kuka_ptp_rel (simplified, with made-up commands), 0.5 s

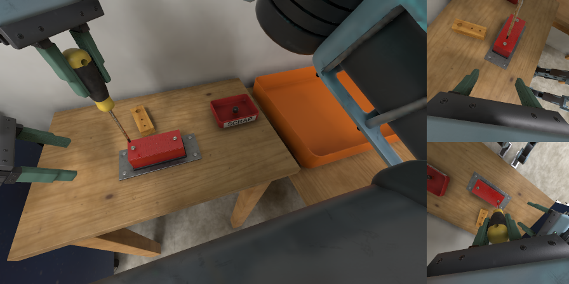R joints 140 -7 -80 64 107 -106 -152, 477 90 239, -3 -1 -100, -73 68 2, 31. L joints 137 69 -102 123 111 -58 -24, 450 205 108, 15 -55 -82, -96 -26 0, 80. Torso joints 367. Base. Camera 198 -22 399, 56 -17 -81, -30 -96 0

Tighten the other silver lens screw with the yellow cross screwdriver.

R: PTP_REL {A1 -0.88, A2 0.31, A3 -0.25, A4 1.14, A5 -0.60, A6 0.65, A7 -0.19}
R: GRIP(0.0)
